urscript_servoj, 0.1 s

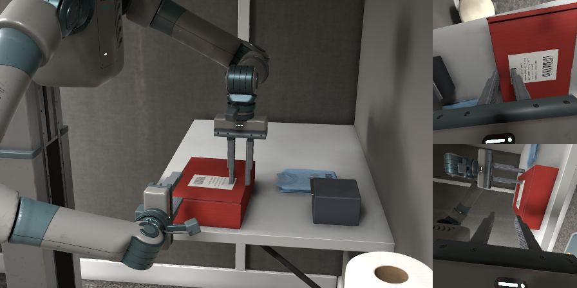R joints -15 57 -22 105 147 -63 -26, 328 -218 125, 5 100 0, 0 0 -100, 50. L joints 61 13 -86 109 62 -96 0, 454 -34 79, 0 0 -100, -100 5 0, 30. Torso joints 789. Base. Camera 576 -1344 634, -13 93 -33, 99 14 0
servoj([-0.2671, 0.9889, -0.3838, 1.8365, 2.5702, -1.0957, -0.4497]) # right
rq_move(154) # right
servoj([1.0595, 0.2308, -1.5004, 1.8990, 1.0838, -1.6734, 0.0080]) # left
rq_move(196) # left
set_torso([0.789])
set_base([0.000, 0.000, 0.0000])

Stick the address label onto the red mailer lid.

servoj([-0.2679, 0.9894, -0.3834, 1.8375, 2.5704, -1.0953, -0.4499]) # right
servoj([1.0609, 0.2315, -1.4992, 1.9086, 1.0833, -1.6769, 0.0151]) # left
set_base([0.000, 0.000, 0.0001])
